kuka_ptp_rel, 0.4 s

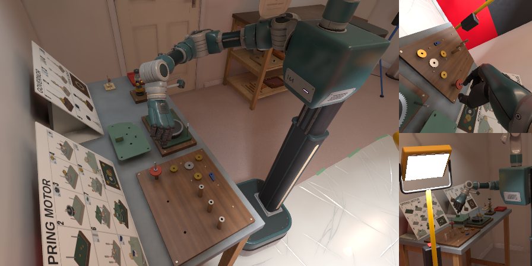R joints 64 41 -68 93 95 -62 -68, 562 -47 127, 31 7 -95, -23 97 0, 12, tips 15 28 124, 16 66 125, 6 43 74, -10 40 66, -22 39 60. Torso joints 769. Base. Camera 658 471 671, -30 -65 -70, -93 36 7

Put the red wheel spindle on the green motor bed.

PTP_REL {A1 -0.99, A2 -10.34, A3 -1.10, A4 -11.43, A5 -0.48, A6 -0.09, A7 -7.29}
GRIP(11.9)
